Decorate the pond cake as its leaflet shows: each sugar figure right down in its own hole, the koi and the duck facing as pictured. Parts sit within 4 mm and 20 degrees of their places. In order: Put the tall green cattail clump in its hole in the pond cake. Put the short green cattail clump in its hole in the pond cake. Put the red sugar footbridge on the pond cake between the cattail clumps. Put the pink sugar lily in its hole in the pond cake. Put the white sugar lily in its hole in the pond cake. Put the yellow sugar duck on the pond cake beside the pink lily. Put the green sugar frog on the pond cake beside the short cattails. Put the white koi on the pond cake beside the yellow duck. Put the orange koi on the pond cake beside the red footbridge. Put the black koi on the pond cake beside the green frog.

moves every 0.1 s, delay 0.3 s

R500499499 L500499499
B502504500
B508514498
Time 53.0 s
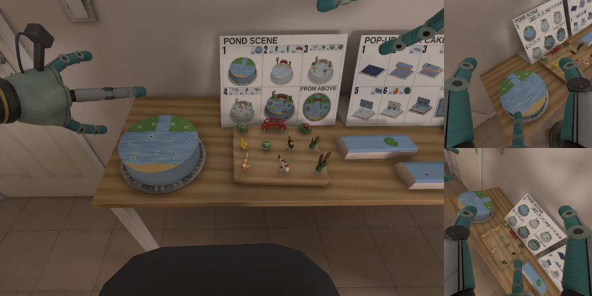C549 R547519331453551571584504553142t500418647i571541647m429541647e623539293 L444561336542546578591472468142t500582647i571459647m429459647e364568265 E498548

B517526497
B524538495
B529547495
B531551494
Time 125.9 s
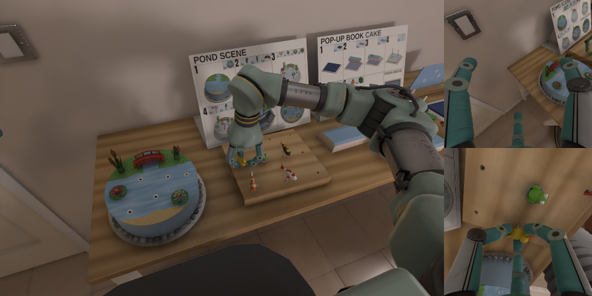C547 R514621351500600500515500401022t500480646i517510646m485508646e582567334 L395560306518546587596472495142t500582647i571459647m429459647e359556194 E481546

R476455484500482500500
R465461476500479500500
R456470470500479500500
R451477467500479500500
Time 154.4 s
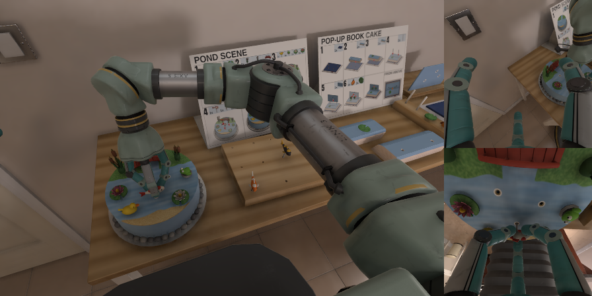C547 R460608319512594469598484491015t500487646i513508646m484509647e524555336 L395560306518546587596472495142t500582647i571459647m429459647e359556194 E481546

Rt500501500i498500500m504498499
Rt500499500i499500500m501500500
Rt500498500i501501500m499501500
Rt500497500i502502500m498501500
Rt500496500i504503500m497502500
R501499499t500490500i508505500m493504499
Rt500490500i508504500
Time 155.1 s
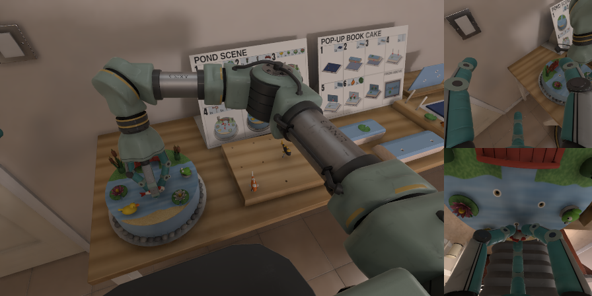C547 R460608319512594469598484491017t500486646i514508646m483510647e524556336 L395560306518546587596472495142t500582647i571459647m429459647e359556194 E481546

Ri505503500m497502499
hold
Rm501500500
R501495499
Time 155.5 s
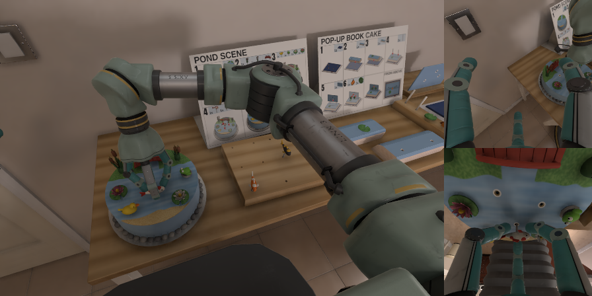C547 R460609319512594468598484491034t500476646i521512646m477513646e523556336 L395560306518546587596472495142t500582647i571459647m429459647e359556194 E481546

R501490499
R504482499501500501500
R509475500502499503500
R521472502504498505500
R537474505505498507500
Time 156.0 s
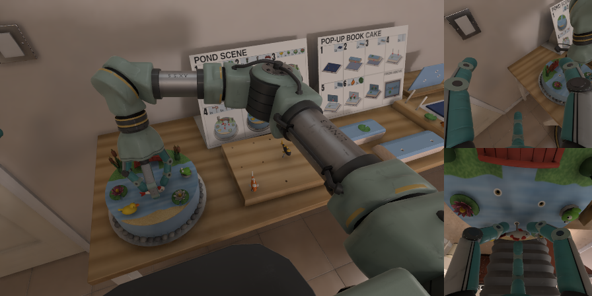C547 R460608319512594469598484491036t500474646i522513646m477513646e523555336 L395560306518546587596472495142t500582647i571459647m429459647e359556194 E481546

R550482507506498508500
R557488509506498509500
R559494508506497509500e568506503
R558497508507497509500
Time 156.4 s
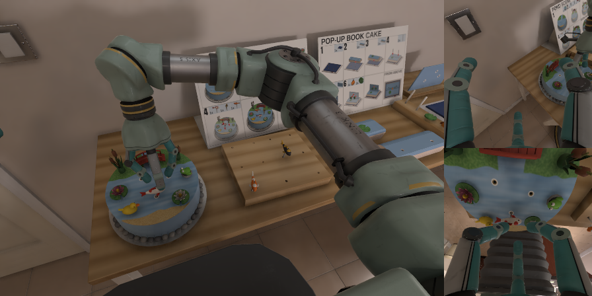C547 R464600320509596472599489492035t500474646i522513646m478513646e532550339 L395560306518546587596472495142t500582647i571459647m429459647e359556194 E481546

R558500508507497508500
R558503508507497508500
R558506508507497508500
R557509508507498508500
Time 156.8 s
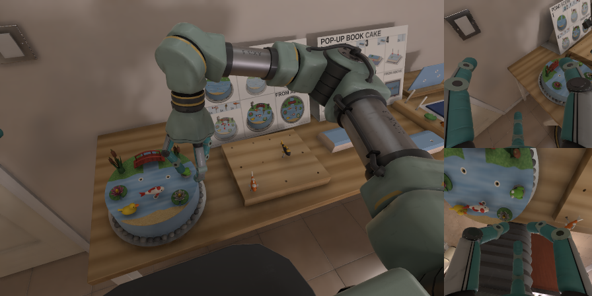C547 R486596324497598481600502495036t500474646i522513646m478513646e557551340 L395560306518546587596472495142t500582647i571459647m429459647e359556194 E481546

R554513507507498508500
R548518506507497508500
R537522505507497507500
R524523503506498506500
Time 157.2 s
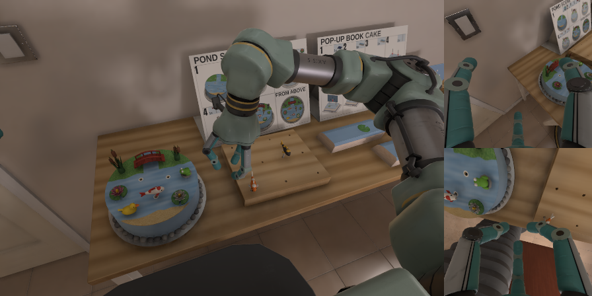C547 R506598328487599490599513499036t500474646i522513646m478513646e583553335 L395561306518546587596472495142t500582647i571459647m429459647e359555194 E481546

R512519501504499504500
hold
hold
hold
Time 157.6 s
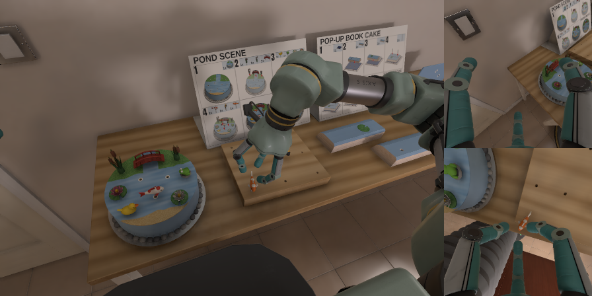C547 R520606330477597497597523504035t500474646i522513646m478513646e602559324 L395560307518546587596472495142t500582647i571459647m429459647e358556194 E481546

R501499499
hold
R501502498
R501508497
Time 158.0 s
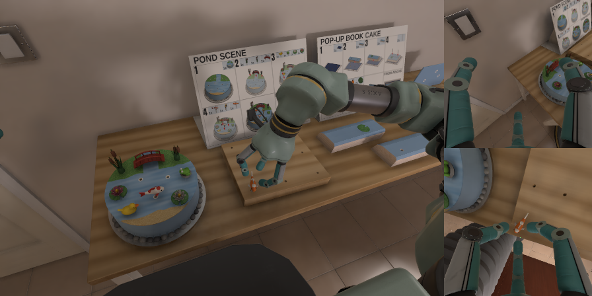C547 R521609331476597499597524505035t500474646i522513646m478513646e604560323 L395561307518546587596472495142t500582647i571459647m429459647e359556194 E481546

R501515497
R501521498
R501520499
R501516499
R500509499
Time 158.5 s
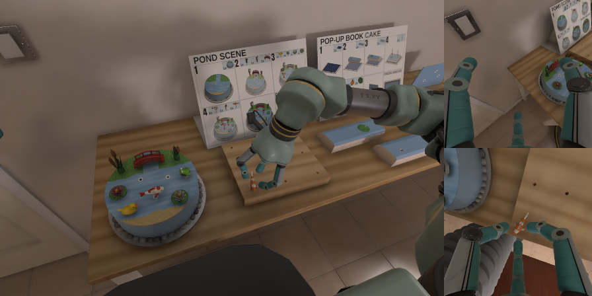C547 R521611330476597499597524504035t500474646i522513646m478513646e604562322 L395560307518546587596472495142t500582647i571459647m429459647e359556194 E481546

hold
hold
R501499499
hold
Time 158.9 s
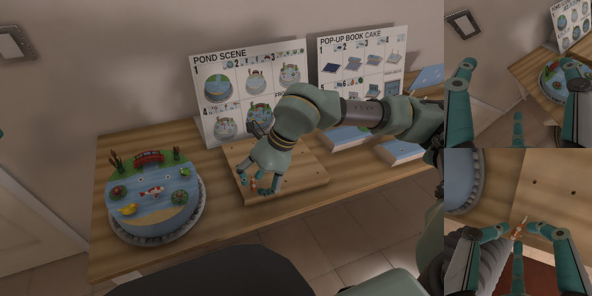C547 R521618330476597499597524504035t500474646i522513646m478513646e605565322 L395561307518547587596472495142t500582647i571459647m429459647e359556194 E481546

hold
Rt500504500i497498500m504498500
hold
Rt500504500i497498500m504498500
Rt500504500i497498500m504497500
Rt500504500i497498500m504498500
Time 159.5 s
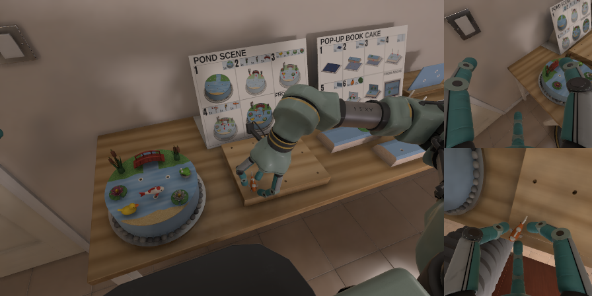C547 R521618330476597499597524504034t500475646i522513646m478513646e605565322 L395561307518546587596472495142t500582647i571459647m429459647e359556194 E481546

Rt500504500i497498500m504497500
Rt500502500i496498500m504497500
Rt500499500i496498500m499500500
Ri496498500
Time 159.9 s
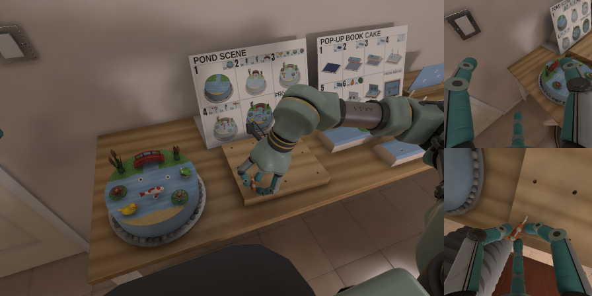C547 R521618330476597499597524504025t500480646i518511646m482510646e605565322 L395561307518546587596472495142t500582647i571459647m429459647e359556194 E481546

Ri496498500
Ri496498500
Ri496497500
Ri496497500
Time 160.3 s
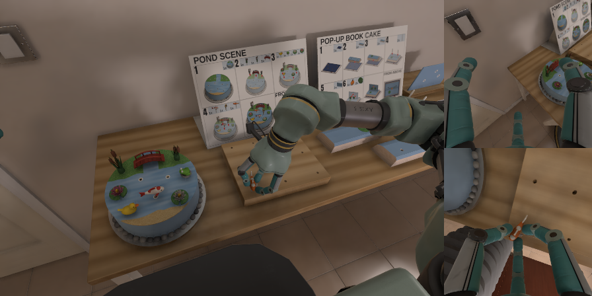C547 R521618330476597499597524504020t500480647i514508646m484509647e605565322 L395561307518546587596472495142t500582647i571459647m429459647e359556194 E481546

Rt500503499i497498498m504498498
Rt500504499i497498497m505497498
Ri497497497
R500499499
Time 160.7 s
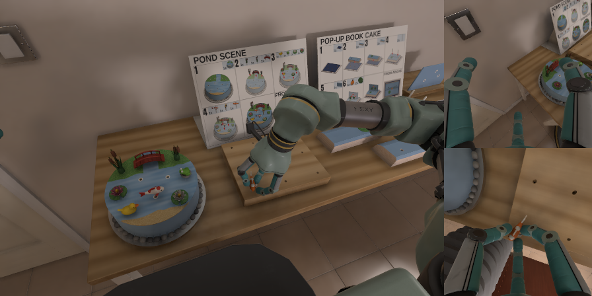C547 R521618330476597499597524504019t500480647i510507647m483510647e605565322 L395561307518546587596472495142t500582647i571459647m429459647e359556194 E481546

hold
R500499499
Ri498497499
hold
R500499499
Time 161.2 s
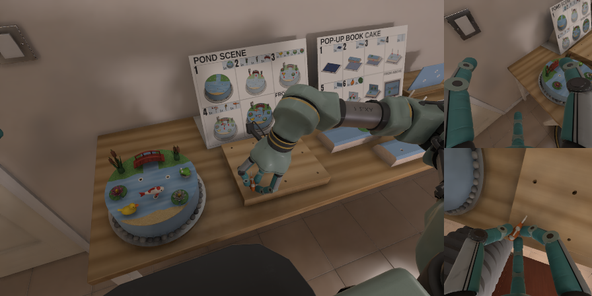C547 R521618330476597499597524504015t500481646i510507646m487508645e605565322 L395561307518546587596472495142t500582647i571459647m429459647e359556194 E481546

hold
R500494499
R500488499
R500478499
R499469499500502500500
R493460499500508500500
R484455498500515500500
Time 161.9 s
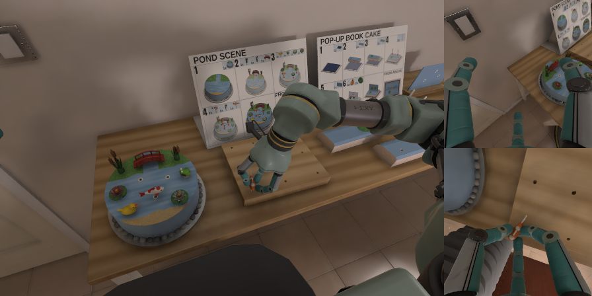C547 R521618330476597499597524504015t500481647i510507646m487508645e604564322 L395561307518547587596472495142t500582647i571459647m429459647e359556194 E481546

R469458498500520500500
R456465498500522500500
R447473499500523500500
R444478498500523500500t500505498i498496499m503498499
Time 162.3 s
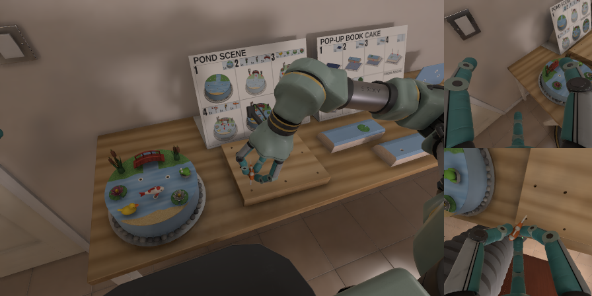C547 R519606330476597500597524499015t500481647i510507646m487508645e601559325 L395560307518546587596472495142t500582647i571459647m429459647e358556194 E481546

R443483498500523500500
R442486498500522500500i497496498
R442489498500522501500
R442491498500522501500
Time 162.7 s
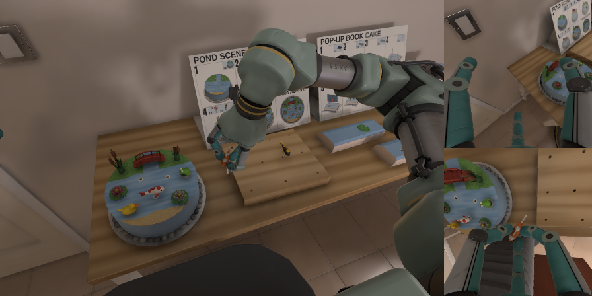C547 R501593330477597508592524469014t500481647i510506646m487508645e581553335 L395561307518547587596472495142t500582647i571459647m429459647e359556194 E481546

R442495498500523501500
R441497499501523500500
R441500499501522500500e432499494
R443503498501522500500
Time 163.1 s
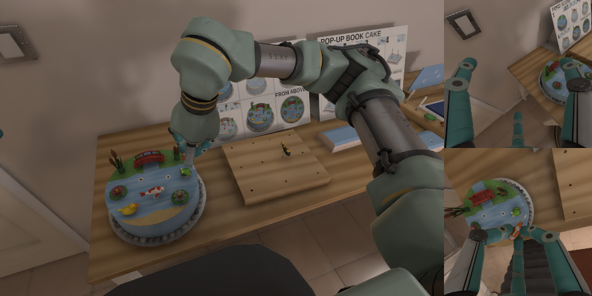C547 R479589329480597513580524445014t500481646i509506646m488508645e556549340 L395561306518547587596472495142t500582647i571459647m429459647e359556194 E481546

R451510498500522501500
R461514498501522501500e455503488
R477517499501522501500e470504491
R490516499501521501500e482501494
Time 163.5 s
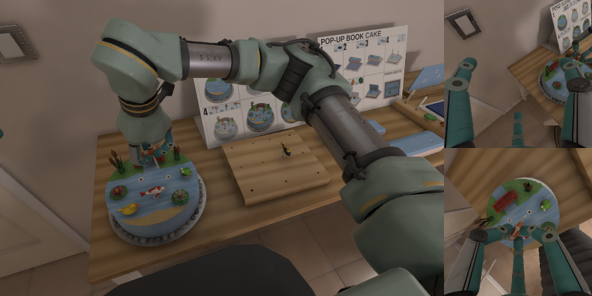C547 R458589329486597518561523424014t500481646i509506646m488508645e532548338 L395561306518547587596472495142t500582647i571459647m429459647e359556194 E481546

R498511500500515501500e491502497
R501505499
Rt500505498m502497499
hold
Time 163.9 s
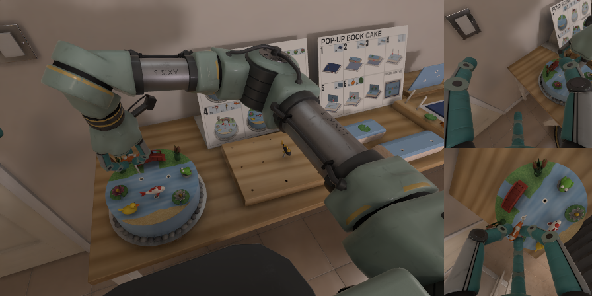C547 R447595329491597522538524410014t500481646i509506646m488508645e519549335 L395560306518546587596472495142t500582647i571459647m429459647e359556194 E481546

hold
hold
hold
R503498500
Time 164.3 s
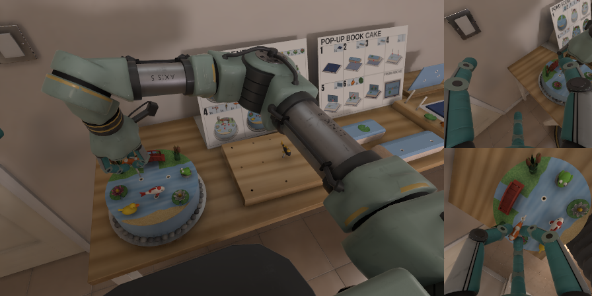C547 R447597328492597523532524408013t500481646i509506646m488508645e518549335 L395560306518546587596472495142t500582647i571459647m429459647e359556194 E481546

hold
hold
hold
R502502498501500503500
R504505497502501506500e511508504
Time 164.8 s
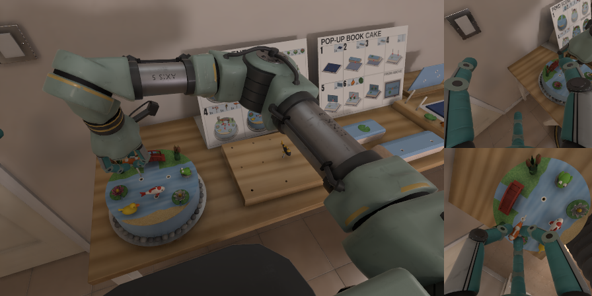C547 R447597329492597522532524408013t500481646i509506646m488508645e519549335 L395561306518546587596472495142t500582647i571459647m429459647e359556194 E481546

R504507498501501506500e511508504
R503507499e506503502
R502507499
R501509499
R501511499
